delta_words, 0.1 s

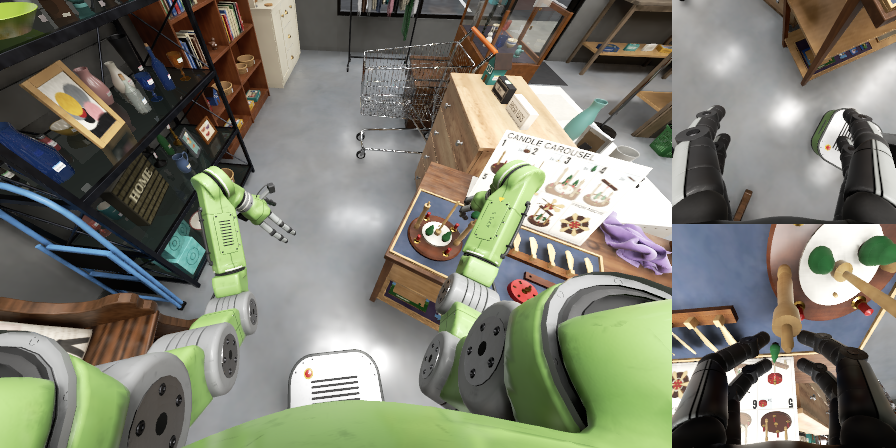R 470 605 453, 19 94 29, -84 0 55, 30, tips 18 -23 146, 18 23 147, -18 23 147, -18 -23 146. L -194 612 438, 40 89 23, 56 -3 -83, 126, tips 18 74 147, 18 -74 147, -18 -74 147, -18 74 147. Base. Camera 740, 0 82 57, 100 0 0

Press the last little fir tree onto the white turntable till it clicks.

R right 37 down 3 away 37 tipnear 1 cw 5 tipleft 1 open 1t500500500i500500500m500500500r500499500 L right 0 tipaway 0 B500500500
